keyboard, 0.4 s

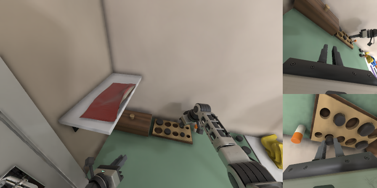R 271 558 469, -13 93 35, -94 -1 -35, 23. L -86 522 242, 45 37 81, 84 -49 -24, 15. Base. Head 0 34. Camera 615, 0 56 83, 100 0 0

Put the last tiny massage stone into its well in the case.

R> f8 x5
